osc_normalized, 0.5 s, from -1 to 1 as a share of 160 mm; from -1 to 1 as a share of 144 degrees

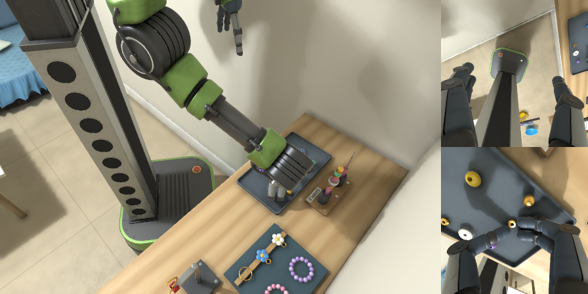R 383 -346 5, 1 7 -100, -19 -98 -7, 9, tips 0 -15 129, 12 13 131, -12 10 130. L 319 23 255, 2 -2 -100, 18 -98 2, 126, tips 0 75 145, 12 -74 147, -12 -74 147. Base. Camera 202 -733 669, 6 64 -77, 99 -13 -3

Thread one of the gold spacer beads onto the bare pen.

[0.004, 0.009, 0.001, 0.003, -0.001, 0.000, 0.67, 0.000, -0.013, 0.000, 0.000, 0.013, 0.000, 0.000, 0.023, 0.007, 0.000, 0.000, 0.000, 0.000, 0.000, 0.000, -1.00, 0.000, 0.000, 0.000, 0.000, 0.000, 0.000, 0.000, 0.000, 0.000, 0.000, 0.000, 0.000]
